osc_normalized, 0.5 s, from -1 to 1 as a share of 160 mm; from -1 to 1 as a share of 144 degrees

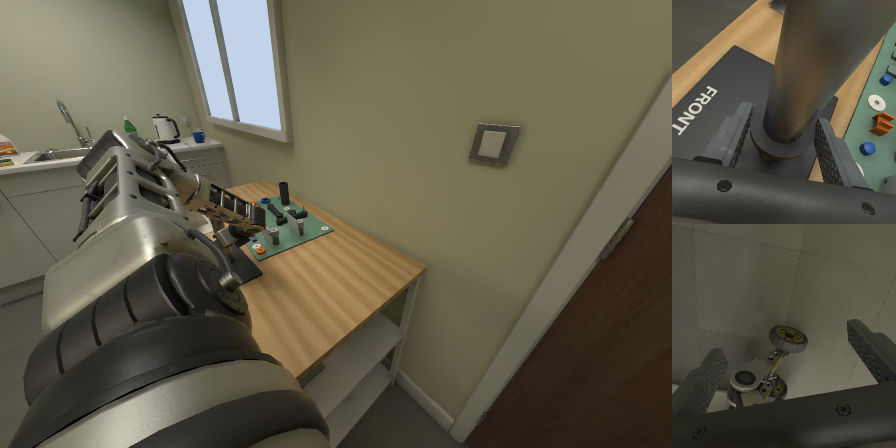R 100 -500 791, 0 0 -100, -87 -50 0, 110. L 140 781 882, -35 73 -59, 90 43 0, 56. Base. Head 55 30. Camera 92 74 1293, 50 71 -50, 82 -57 0

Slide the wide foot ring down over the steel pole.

[0.000, 0.000, 0.000, 0.000, 0.000, 0.000, -1.00, -0.003, 0.002, -0.355, 0.000, 0.000, 0.000, 0.16, 0.000, 0.000, 0.000, 0.000, 0.000]
